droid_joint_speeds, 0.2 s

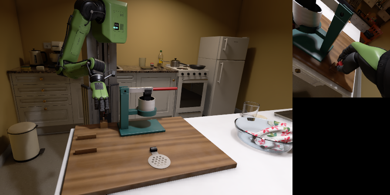R joints -15 20 121 -73 34, 400 -273 88, 0 0 -100, 92 -39 0, 12, tips 15 33 124, 24 59 125, 6 59 125, -10 42 57. Torso joints 883. Base. Camera 1032 -627 383, -68 67 -29, 69 72 4

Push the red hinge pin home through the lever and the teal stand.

[0.07, 0.08, 0.33, -0.36, -0.13, 1.00, 0.001, -0.005, 0.003, 0.000, 0.000, 0.000, 0.000, 0.000, 0.000, 0.000, 0.000, 0.000, 0.000, 0.000, 0.000, 0.00]
